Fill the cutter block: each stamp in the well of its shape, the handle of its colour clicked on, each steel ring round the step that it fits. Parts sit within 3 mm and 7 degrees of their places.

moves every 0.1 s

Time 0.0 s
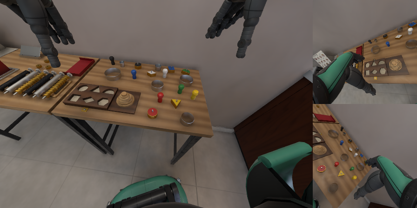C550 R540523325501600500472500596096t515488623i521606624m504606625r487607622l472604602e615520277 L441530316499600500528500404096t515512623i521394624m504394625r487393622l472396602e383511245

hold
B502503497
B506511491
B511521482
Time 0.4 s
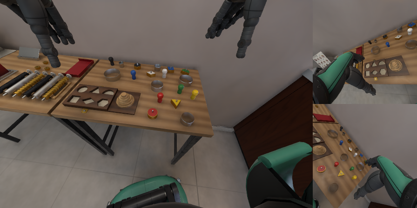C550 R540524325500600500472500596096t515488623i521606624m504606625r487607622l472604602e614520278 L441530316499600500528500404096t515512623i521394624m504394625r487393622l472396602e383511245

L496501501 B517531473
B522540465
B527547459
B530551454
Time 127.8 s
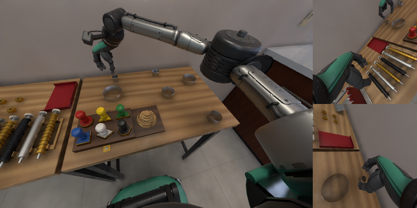C550 R442572363500600499412501547045t515517624i524577625m507576626r490540566l479539559e538529314 L361548277499600499493499400042t515482624i524424625m507425625r490459566l478461559e380527178

R502517534
R501518520
R501511509
hold
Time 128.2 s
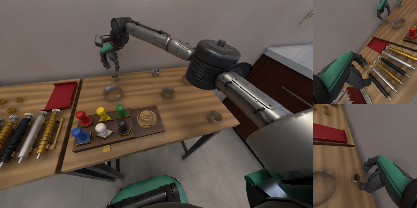C550 R443578373500600499412501547045t515517624i524577625m507576626r490540566l479539559e531533312 L361548277500600499493499400042t515482624i524424625m507425625r490459566l478461559e380527178

hold
hold
R499510499
R499521499
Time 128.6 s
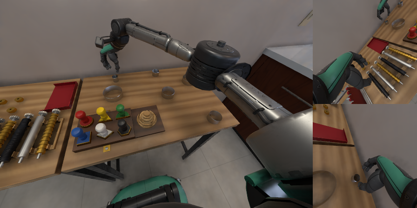C550 R442580373500600500412500548045t515517624i524577625m507576626r490540566l479539559e531533312 L361548277500600499493499400042t515482624i524424625m507425625r490459566l478461559e380527178

R500527499e500509500
R500525499t500503500i500497500m500496500
R501518500t500509500i500492500m500491500
R500511499t500512500i500488500m500488500
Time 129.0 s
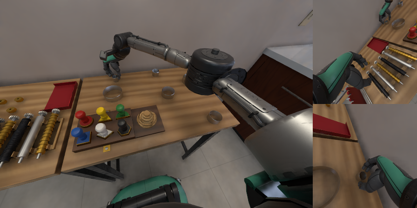C550 R442590373500600500412500547037t515520624i524573625m507572626r490540566l479539559e531537312 L361548277500600499493499400042t515482624i524424625m507425625r490459566l478461559e380527178

R500505500t500502500i500499500m500498499
Rt501507498i499497499m500496498r500500499l500501499
Rt501512497i499495499m500495498r500500497l501500498
Rt501514497i499492499m499492498l501500497
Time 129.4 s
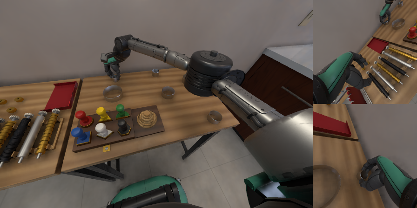C550 R442592373500600500412500547025t515527624i524568625m507567625r490540565l479539558e530538312 L361548277500600499493499400042t515482624i524424625m507425625r490459566l478461559e380527178

Rr500500497l501500497
Rt501510497i499494498m500494498r500500497
R501498500t500508498i499495499m500496499l500500498
R501488498r500500497l500500498
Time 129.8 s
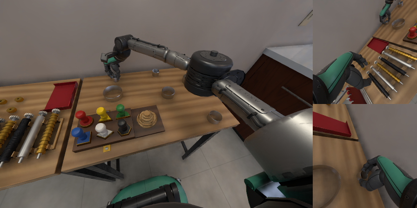C550 R442591373500600500412500547025t515527624i523567625m506566625r491540561l479539555e531538312 L361548277500600499493499400042t515482624i524424625m507425625r490459566l478461559e380527178

R503477495500499500500i500496499l500500498
R510469487500495500500r499500497l500501498
R518467478500492500500
R524473469500489500500
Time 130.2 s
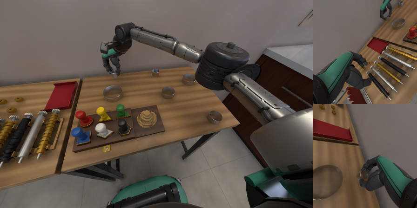C550 R447580368500600500409500542025t515527624i524567625m506566625r490540558l479540552e540533314 L361548277500600499493499400042t515482624i524424625m507425625r490459566l478461559e380527178

R528483463499487500500t501511498i499495499m500495498r500501499l500501499e546493503
R530491460499486500500t501512497i499494498m500494498
R531496459499485500500t501513497r500501499l500501499
R531499459499485499500r500501499l500501499
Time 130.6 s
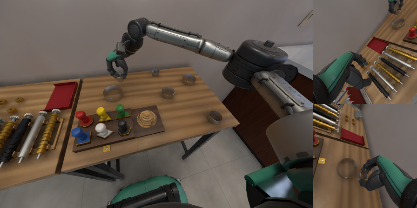C550 R459574352499600501403499523024t515528624i524567625m506566625r490541557l478541551e560532315 L360548277500600499493499400042t515482624i524424625m507425625r490459566l478461559e380527178

R531500460498486499500m500494498e538502492
R531500460498486500500r500502499e536501491
R531500459499485500500
R531500459499485499500
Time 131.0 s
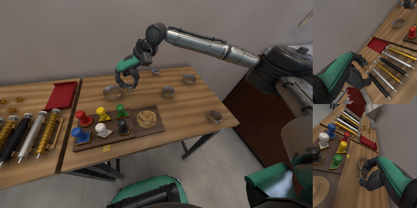C550 R473574334500600501400500502024t515528624i524567625m506566625r490543556l478542551e577533311 L361548276500600499493499400042t515482624i524424625m507425625r490459566l478461559e380527178

R531500459499485499500
R531500459499485500500
R531500460499486500500e528500483
R527500465499488499500
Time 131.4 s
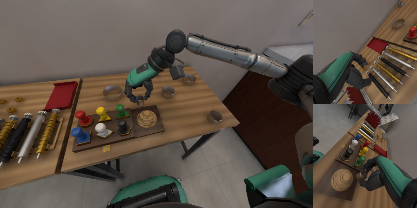C550 R487574317500600501402500481024t515528624i524567625m506566625r490543556l478542551e590535304 L361548276500600499493499400042t515482624i524424625m507425625r490459566l478461559e380527178

R520501473499490499500
R511501485
R504501495499498500500
Rt501510497
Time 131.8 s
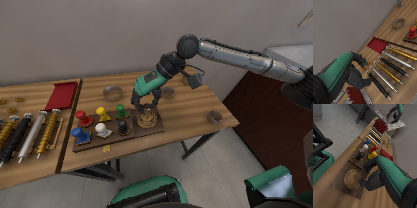C550 R492574310500600501404500472024t515528624i524567625m506566625r490543556l478542551e595535301 L361548277500600499493499400042t515482624i524424625m507425625r490459566l478461559e380527178

Rt501508498i499496499m500496498
hold
R500504501
R499509501m500496499
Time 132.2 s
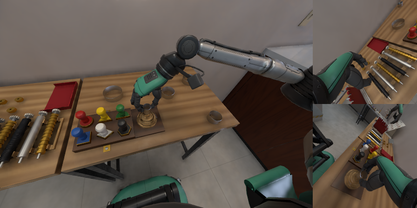C550 R492575310500600500404500472025t515527624i524567625m506566624r490543556l478542551e595535301 L361548277500600499493499400042t515482624i524424625m507425625r490459566l478461559e380527178

R499510500
R500508500
R501507500
R501506500
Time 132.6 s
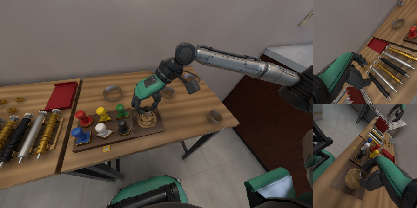C550 R492579310500600500404500472025t515527624i524567625m506566625r490543556l478542551e595537301 L361548277500600499493499400042t515482624i524424625m507425625r490459566l478461559e380527178

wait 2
R500500500t500507499
Rt500502500i500499500m500499500
R500499500t500499500i500501500m500501500
Rt500499500i500502500m500502500
R500500500t500498500i500502500m500502500
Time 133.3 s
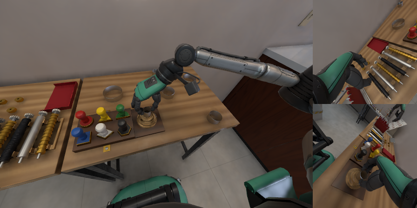C550 R492580310500600500404500472028t515525624i524569625m506567625r490543556l478542551e595537300 L361548277500600499493499400042t515482624i524424625m507425625r490459566l478461559e380527178

Rt500498500i500502500m500502500
Rt500495500i500504500m500506500r500499501l500499501
Rr500499502
Rt500496500i500503500r500498506l500499504
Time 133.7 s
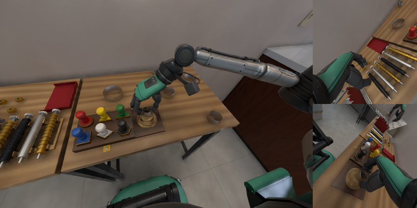C550 R492580310500600500404500472036t515521624i524573625m506573625r490542557l478541551e595537300 L361548277500600499493499400042t515482624i524424625m507425625r490459566l478461559e380527178

R500496500t500497500i500502500m500502500r500499504l501499503
R500484501t500492500i500507500m500507500l501499506
R501476507500502500500t500491500i500509500m500509500r500498503
R503483524500507499500r500498503l500499504e498491502
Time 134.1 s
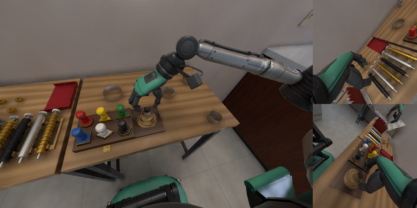C550 R492574311500600500404500473051t515514624i524579625m506580625r490540562l479540557e595535301 L361548277500600499493499400042t515482624i524424625m507425625r490459566l478461559e380527178

R504494542500511500500r500499503l500500502e496494503
R505500550500513500500r500500502
R505501551500514500500
R505500550500514500500r500501501
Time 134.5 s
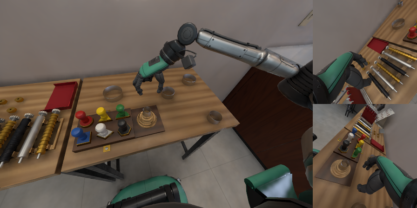C550 R494573331500600499400500491057t515511624i524583625m506583625r490539565l478539559e593534302 L361548277500600499493499400042t515482624i524424625m507425625r490459566l478461559e380527178

R505500550500514500500r500501501
R506500550501514500500e488497508
R505499550501514500500e487496508
R505499550501514500500e484497509
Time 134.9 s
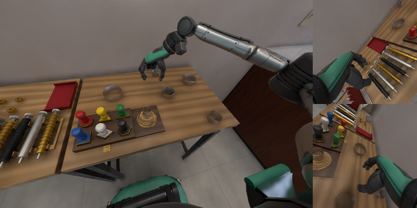C550 R496573353500600499401500512057t515511624i524583625m506583625r490540566l478539559e587534306 L361548277500600499493499400042t515482624i524424625m507425625r490459566l478461559e380527178

R505500550501514500500e482498510
R505500551501514500500e478498511
R505501551501514500500e476499511
R505503550501513500500e473498511
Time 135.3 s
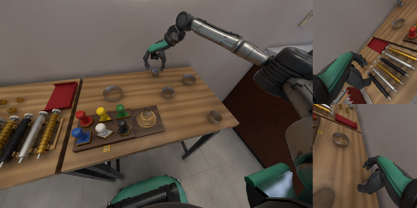C550 R498573375500600498405500532057t515511624i524583625m506583625r490540566l478539559e578533310 L361548277499600499493499400042t515482624i524424625m507425625r490459566l478461559e380527178

R505507547501513499500
R503511537501511499500
R502514525501507500500
R501510512
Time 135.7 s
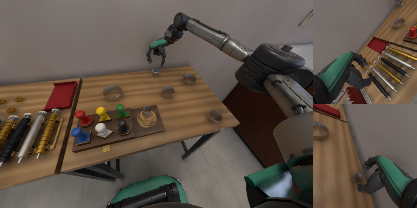C550 R499577391500600498411501546057t515511624i524583625m506583625r490540566l478539559e567533314 L361548276500600499493499400042t515482624i524424625m507425625r490459566l478461559e380527178

R500503503501501500500
hold
hold
R500511500501500500500
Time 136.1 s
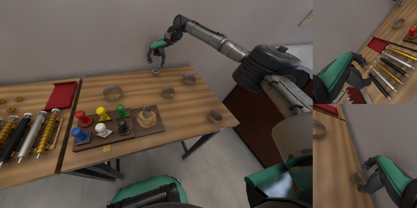C550 R499578392500600499412501547057t515511624i524583625m506583625r490540566l478539559e566534314 L361548276500600499493499400042t515482624i524424625m507425625r490459566l478461559e380527178

R501521500502500500500
R501526500
R501525500t500503500i500497500m500497500
R500519500t500509500i500491500m500492500
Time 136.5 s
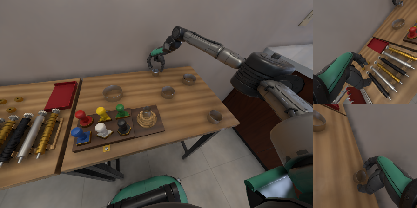C550 R499588392500600500412500547056t515511624i524582625m506582625r490540566l478539559e567539313 L361548276500600499493499400042t515482624i524424625m507425625r490459566l478461559e380527178

R500511500t500512500i500488500m500488500
R499505500t500501500i500499500m500499500
Rt501505500i500498500m500498500r500500499
Rt501509498i499496499m500497499r500500497l501500498
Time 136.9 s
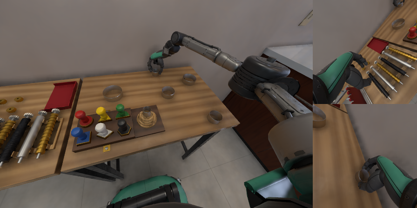C550 R499591393500600500412500547042t515518624i524575625m506576625r490540566l478539559e566540313 L361548276500600499493499400042t515482624i524424625m507425625r490459566l478461559e380527178

Rt501515497i499492499m500493498
Rr500500497l501500497
Rt501512498i499492499m500493499r500500497
R501497499l500500498
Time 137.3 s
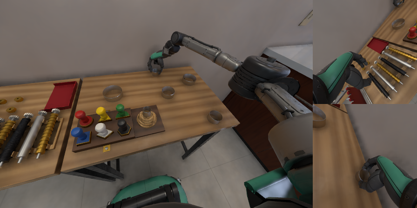C550 R499591393500600500412500547037t515522624i524574625m506573625r490540562l479540556e566540313 L361548276500600499493499400042t515482624i524424625m507425625r490459566l478461559e380527178

R500486498r500500497l500500498
R500473496500499500500l500500498e505486500
R498462487500496500500t501513497m500495498r500501497l500501498e511482498
R497457475500493500500e518483496
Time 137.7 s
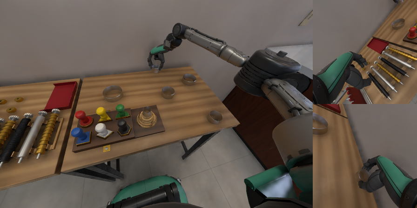C550 R499582390500600501411500545037t515521624i523573625m506573625r491540559l479540554e569535313 L361548276500600499493499400042t515482624i524424625m507425625r490459566l478461559e380527178

R497463464499491500500l500501498e524487492
R496474455499488500500r499501498l500501498e526492491
R495485449499486500500e527497489
R495493446499485500500e525501489
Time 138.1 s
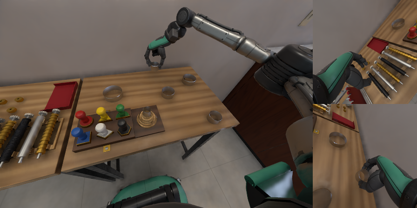C550 R497570372500600501404500529037t515522624i523573625m506573625r490541556l478541551e581532309 L361548277500600499493499400042t515482624i524424625m507425625r490459566l478461559e380527178

R494497445499485501500t501513498r500502499e522502489
R494500444499485500500e520502489
R495500445499485500500e517502490
R495500445499485500500e514502491
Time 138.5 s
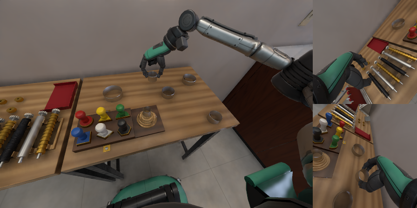C550 R495569348500600501400500508037t515521624i523573625m506573625r490543556l478542551e590532305 L361548277500600499493499400042t515482624i524424625m507425625r490459566l478461559e380527178

R494500445498484500500e512501492
R494500445498484500500
R494501445499485500500
R494501447499486500500
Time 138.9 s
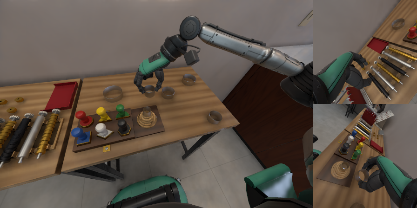C550 R493569324500600501401500485037t515521624i523573625m506573625r490543556l478542551e594533302 L361548277500600499493499400042t515482624i524424625m507425625r490459566l478461559e380527178

R496503456499488500500
R497506467499491500500
R498505482499495500500
hold
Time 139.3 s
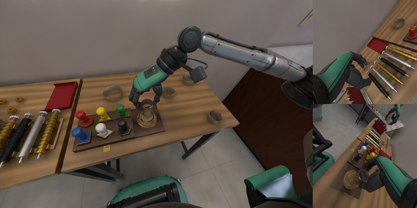C550 R492571310500600500404500472037t515521624i523573625m506573625r490543556l478542551e595534301 L361548277500600499493499400042t515482624i524424625m507425625r490459566l478461559e380527178

hold
hold
R500503500
R500508500
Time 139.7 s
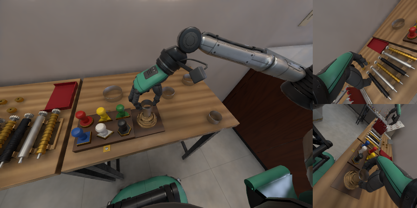C550 R492571310500600500404500472037t515521624i523573625m506573625r490543556l478542551e595535301 L361548277500600499493499400042t515482624i524424625m507425625r490459566l478461559e380527178

R500514500e501501499
R500517500
R500515500
R501513500
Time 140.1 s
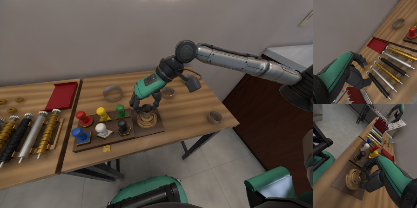C550 R492578310500600500404500472037t515521624i523573625m506573625r490543556l478542551e595536301 L360549277500600499493499400042t515482624i524424625m507425625r490459566l478461559e380527178

R500509500
R500507500
R500506500
R501504500
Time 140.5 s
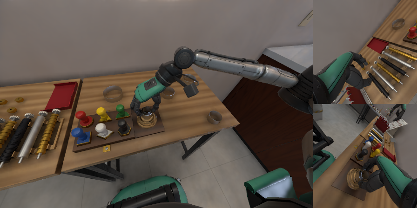C550 R492582310500600500404500472037t515521624i523573625m506573625r490543556l478542551e595537300 L360549277500600499493499400042t515482624i524424625m507425625r490459566l478461559e380527178

R500502500
hold
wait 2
Rt500506499i500496500m500497500
R501500500t500500501i500499500m500499500
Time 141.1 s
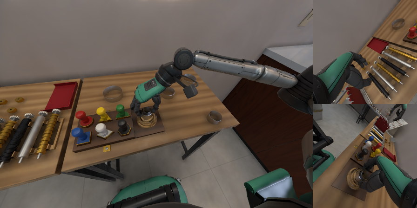C550 R492582310500600500404500472037t515521624i524573625m506573625r490543556l478542551e595538300 L360549277500600499493499400042t515482624i524424625m507425625r490459566l478461559e380527178

Rt500499500i500501500m500501500
R500500500t500499500i500502500m500502500
Rt500498500i500503500m500503500
Rt500498500i500503500m500503500
Rt500493500i500506500m500506500r500498504l500499501
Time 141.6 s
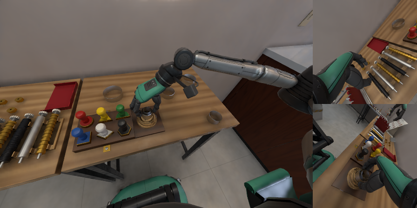C550 R492582310500600500404500472044t515518625i524577625m506577625r490543556l478541551e595537300 L361549277500600499493499400042t515482624i524424625m507425625r490459566l478461559e380527178

Ri500504500l501498505
Ri500503500r500498507l500499504
Rl500499502
R500493499t500497500i500503500m500503500r500500504l500500502
